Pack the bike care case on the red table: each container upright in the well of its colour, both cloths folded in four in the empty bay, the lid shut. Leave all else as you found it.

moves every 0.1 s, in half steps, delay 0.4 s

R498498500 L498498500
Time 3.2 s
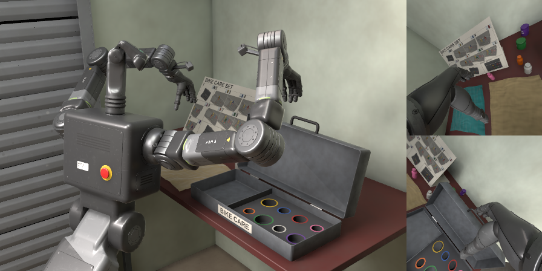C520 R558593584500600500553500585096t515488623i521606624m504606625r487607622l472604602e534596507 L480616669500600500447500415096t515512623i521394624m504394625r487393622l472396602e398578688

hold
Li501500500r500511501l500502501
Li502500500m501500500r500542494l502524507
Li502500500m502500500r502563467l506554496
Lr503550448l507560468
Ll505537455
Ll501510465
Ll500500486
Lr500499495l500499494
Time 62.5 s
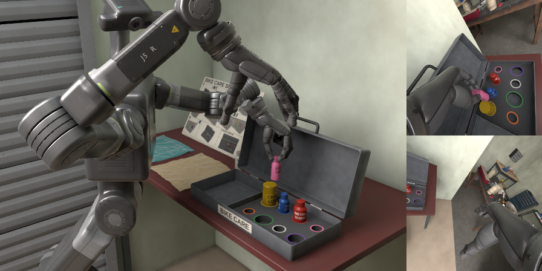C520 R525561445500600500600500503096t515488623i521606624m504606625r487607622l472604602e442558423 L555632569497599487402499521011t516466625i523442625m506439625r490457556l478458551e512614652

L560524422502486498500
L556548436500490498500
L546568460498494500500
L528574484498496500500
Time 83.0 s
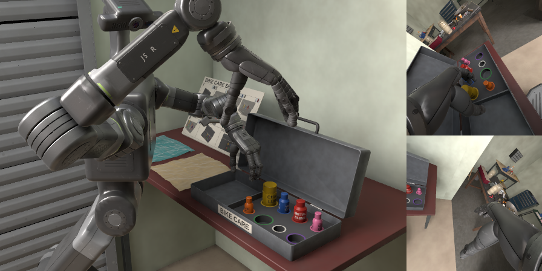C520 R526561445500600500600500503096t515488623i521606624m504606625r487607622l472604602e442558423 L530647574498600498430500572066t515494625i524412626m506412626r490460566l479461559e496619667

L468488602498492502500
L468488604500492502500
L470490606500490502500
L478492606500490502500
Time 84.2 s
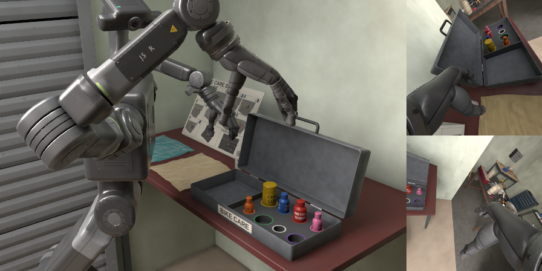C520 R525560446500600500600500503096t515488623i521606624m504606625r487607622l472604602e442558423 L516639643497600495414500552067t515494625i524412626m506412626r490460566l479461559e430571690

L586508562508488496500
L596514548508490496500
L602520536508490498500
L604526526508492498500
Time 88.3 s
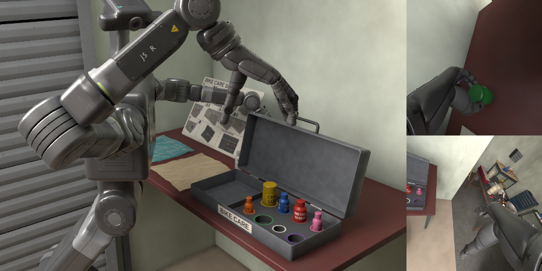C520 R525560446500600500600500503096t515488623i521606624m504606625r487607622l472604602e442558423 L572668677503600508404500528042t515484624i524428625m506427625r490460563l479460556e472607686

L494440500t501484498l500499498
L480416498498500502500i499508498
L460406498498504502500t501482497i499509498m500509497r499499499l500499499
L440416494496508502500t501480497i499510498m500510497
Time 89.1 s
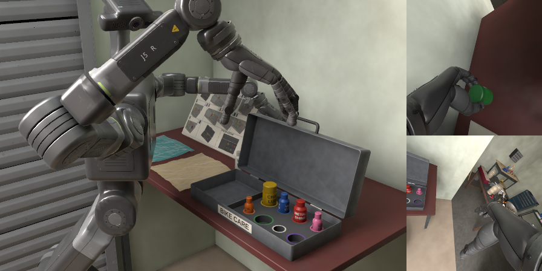C520 R526560446500600500600500503096t515488623i521606624m504606625r487607622l472604602e442558423 L569654677502600508404500529042t516485624i524428626m506428626r490459557l478459551e467600689

L408480458494512504500
L410486452494512504500
L414492442494512504500e438450488
L424496432492514504500
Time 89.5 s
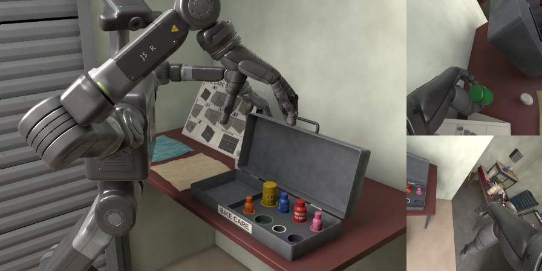C520 R525560446500600500600500503096t515488623i521606624m504606625r487607622l472604602e442558423 L549640673502600504407500536042t516485624i524428626m506428626r490457556l478458551e450588693

L438500422492516506500
L452500412492516506500
L464500404494516504500
L476500400494514504500
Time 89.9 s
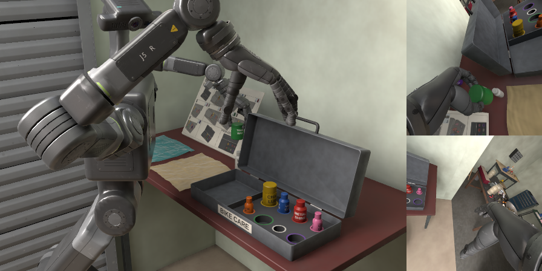C520 R525560446500600500600500503096t515488623i521606624m504606625r487607622l472604602e442558423 L530637662500600501410500544042t516485624i524428625m506428626r490457556l478458551e435575691

L488500398
L502500398
L516500398502498500500
L528500400502496498500
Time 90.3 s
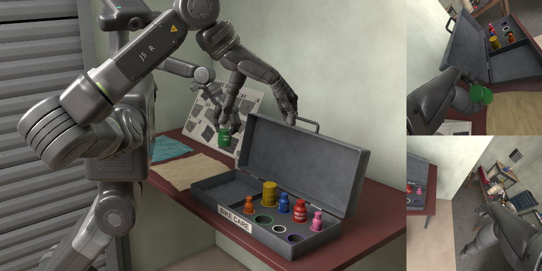C520 R525560446500600500600500503096t515488623i521606624m504606625r487607622l472604602e442558423 L518637643497600496416500554042t516485624i524428625m506428626r490457556l478458551e431572690

L536500400502492496500e634610480
L540500402504490496500e646604458
L540500400506490496500e652594436
L540502400506490496500
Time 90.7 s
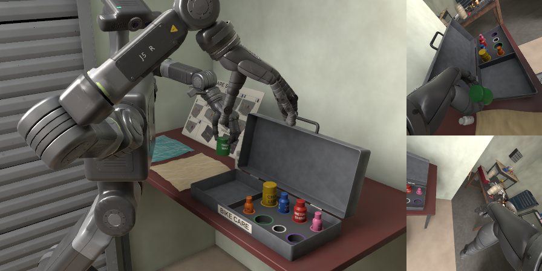C520 R525560446500600500600500503096t515488623i521606624m504606625r487607622l472604602e442558423 L517637621496600496418499557042t516485624i524428625m506428626r490457556l478458551e445583693

L540500402504490496500
L538502400504490498500
L534504400504488498500
L534506400504484496500
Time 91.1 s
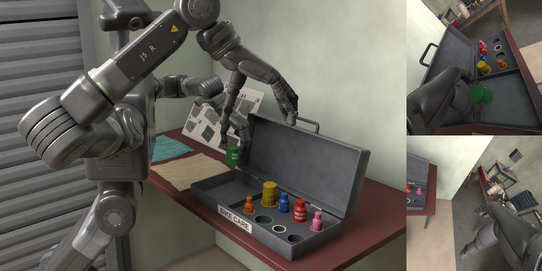C520 R525560446500600500600500503096t515488623i521606624m504606625r487607622l472604602e442558423 L525637600498600498414499552042t516485624i524429625m506428626r490457556l478458551e476606685

L532508402504480496500
L532512400506478498500
L530526406506476498500e552508380
L528542416504476498500e532512396
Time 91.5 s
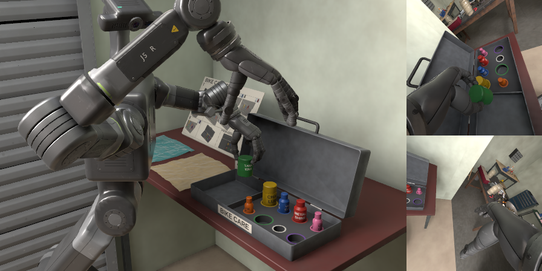C520 R525560446500600500600500503096t515488623i521606624m504606625r487607622l472604602e442558423 L533638582500600501411499546042t516485624i524429625m506428626r490457556l478458551e502617663

L520556436504480498500e512522422
L510566464502488498500e496528458
L504560488
L500546500
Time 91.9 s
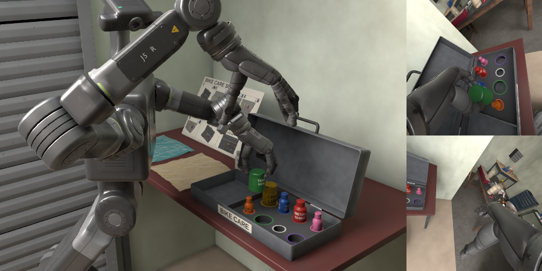C520 R525561445500600500600500503096t515488623i521606624m504606625r487607622l472604602e442558423 L541642558501600506404499529042t516485624i524428625m506428626r490457556l478458551e516620638

L500528504
L500514502
hold
L500500500
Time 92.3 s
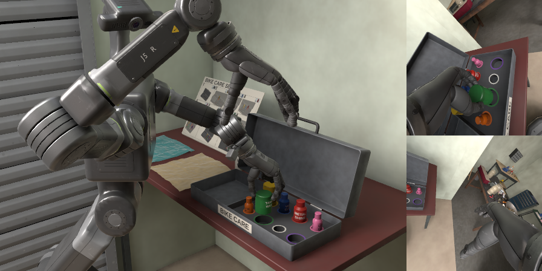C520 R525561445500600500600500503096t515488623i521606624m504606625r487607622l472604602e442557423 L544655549501600508402499520042t516485624i524429625m506428626r490457556l478458551e517625627

hold
hold
hold
hold
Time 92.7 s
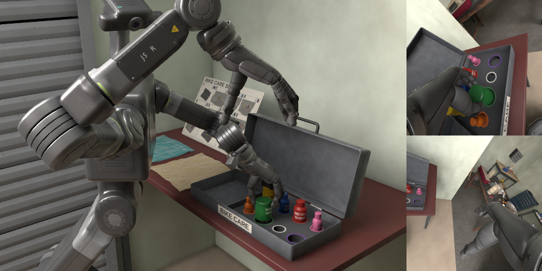C520 R525561446500600500600500503096t515488623i521606624m504606625r487607622l472604602e442558423 L544659549501600508402500520042t516485624i524429625m506428626r490457556l478458551e515627628

hold
L500498504
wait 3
L500504502
L502510502502500498500
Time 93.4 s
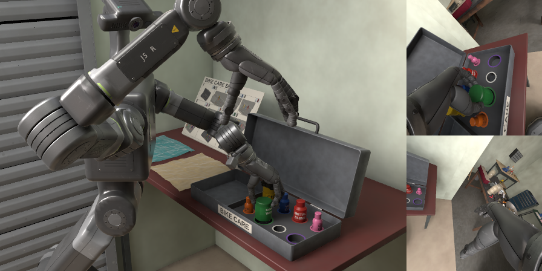C520 R525561445500600500600500503096t515488623i521606624m504606625r487607622l472604602e442558423 L544659549501600508402500520042t516485624i524429625m506428626r490457556l478458551e515627628

L502512504
L500510502
L500514502
L500518502
L500520504
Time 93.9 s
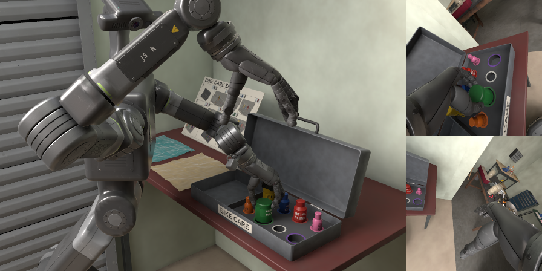C520 R525561445500600500600500503096t515488623i521606624m504606625r487607622l472604602e442558423 L544660549502600509402500520042t516485624i524429625m506428626r490457556l478458551e515627628

L500516502
L500512502
L500508502
hold
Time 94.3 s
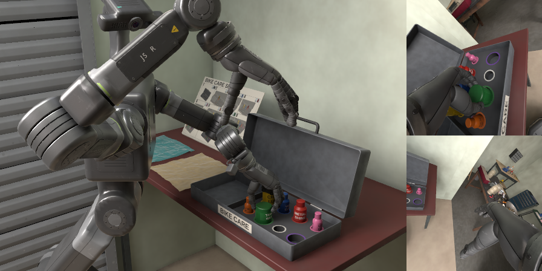C520 R525561445500600500600500503096t515488623i521606624m504606625r487607622l472604602e442558423 L544663549502600509402500520042t516485624i524429625m506428626r490457556l478458551e514629628

hold
Lt502478496i499510498m499511496
hold
Lt502483498i499507499m500508497
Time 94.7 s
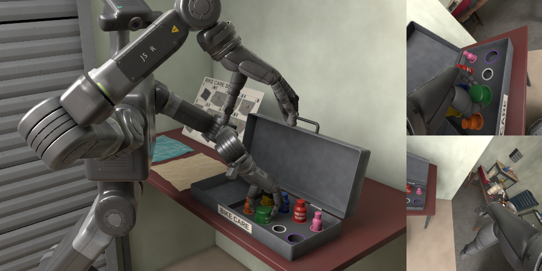C520 R525561445500600500600500503096t515488623i521606624m504606625r487607622l472604602e442558423 L544667549502600509402500520042t516485624i524429625m506428626r490457556l478458551e513630629

Lt500494499i500503499m501503499
Lt499500500i500499500m501499500
Lt499501500i500499500m500499500
Lt500501500i500498500m500498500
Lt500502500i500498500m500498500
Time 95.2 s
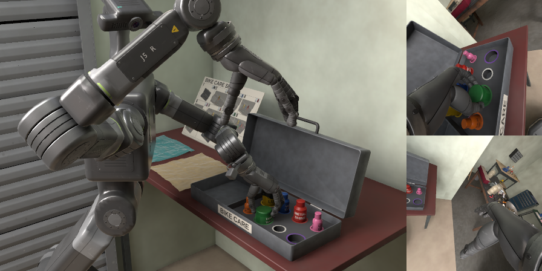C520 R525561445500600500600500503096t515488623i521606624m504606625r487607622l472604602e442558423 L544667549502600509402500520042t516485624i524428625m505428626r490457556l478458551e513630629

Lt500505500i500493500m500493500r500501501l500501501
Lt499507500i500490500m500490500r500503503
Lt499503500r500502506l501502505
Lt500499500r500500505l500501503
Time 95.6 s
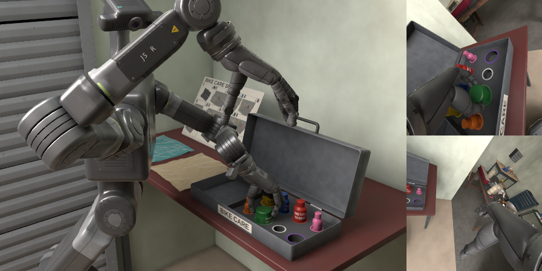C520 R525561445500600500600500503096t515488623i521606624m504606625r487607622l472604602e442558423 L544667549502600509402500520046t516487625i524427625m506426626r490457556l478458551e513630629

Lr500500503l501501505
Lt500498500r500500502l500501504
Lr500500502l500501504
Ll500500502
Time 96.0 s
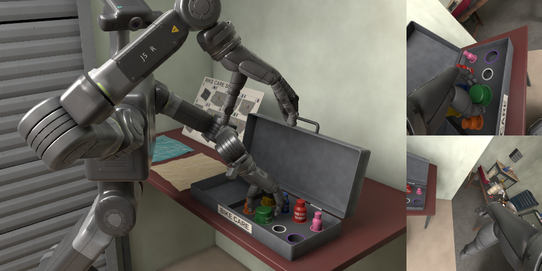C520 R525561445500600500600500503096t515488623i521606624m504606625r487607622l472604602e442558423 L544667549502600509402500520062t515493625i524417625m506416626r490460560l479460554e513630629

Lr500500502
L500496502
L500478502498500502500r500500502
L500454504
L496430514494502502500e514470512
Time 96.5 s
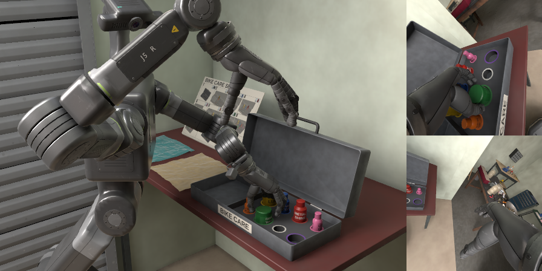C520 R525561445500600500600500503096t515488623i521606624m504606625r487607622l472604602e442558423 L544667549502600509402500520060t515491625i524416625m506416626r490459564l478461559e513630629

L490418528490506502500e510466534
L482430558488514504500e492474570
L472450584488520504500e470480602
L466466598490520504500
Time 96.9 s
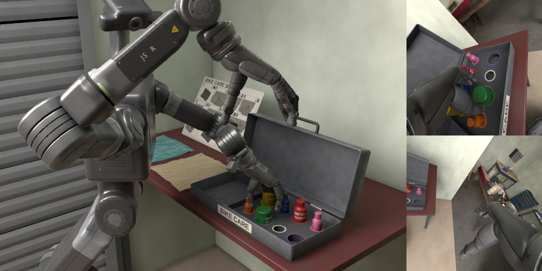C520 R525561445500600500600500503096t515488623i521606624m504606625r487607622l472604602e442558423 L544662549501600508402500520060t515491625i524416625m506416626r491459566l479461559e514629629

L466474600490520504500
L466482598490518504500
L466484598490516506500
L466486598490512506500
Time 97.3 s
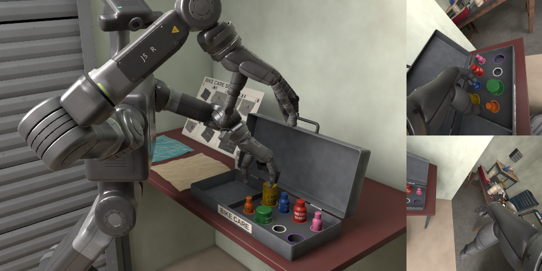C520 R526561445500600500600500503096t515488623i521606624m504606625r487607622l472604602e442558423 L540648560500600500404500529060t515490625i524416625m506416626r490459566l479461559e512623643

L466488600490506506500
L464490600490504506500
L464492600490504506500
L466494602492502506500
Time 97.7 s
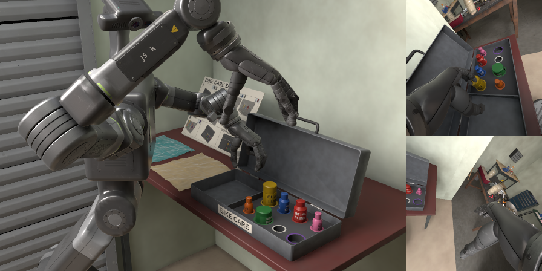C520 R525561446500600500600500503096t515488623i521606624m504606625r487607622l472604602e442558423 L532643583496600492409500542060t515490625i524416625m506416626r490459566l479461559e495618668

L468496600492502506500
L472496602494500504500
L478498604496498502500
L484502604498492500500e408410490
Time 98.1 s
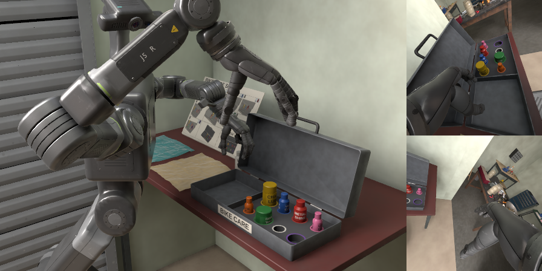C520 R525560446500600500600500503096t515488623i521606624m504606625r487607622l472604602e442558423 L523641604492599485411500545060t515490625i524416625m506416626r490459566l479461559e468604688

L488506604500482500500
L494510598502474500500
L500516596504468500500
L518522584506466500500
